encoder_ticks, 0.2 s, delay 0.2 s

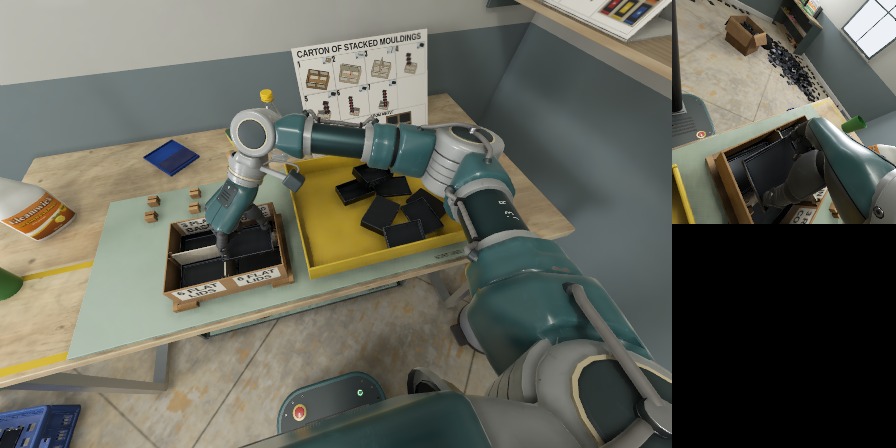R joints 77 24 -81 96 108 -72 -56, 434 87 123, 1 0 -100, -53 85 0, 55, tips 14 -2 125, 13 94 126, 6 43 74, -10 41 66, -21 39 59. Torso joints 649. Base. Camera 123 -21 579, 55 -15 -83, -26 -97 0
2921,2323,1125,3137,3273,1232,1413,55,14,-2,125,13,94,126,6,43,74,-10,41,66,-21,39,59,649,0,0,2048

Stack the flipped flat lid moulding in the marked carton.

2919,2323,1121,3143,3269,1233,1420,66,14,-8,124,13,101,124,6,43,75,-10,41,66,-21,39,59,649,0,0,2048
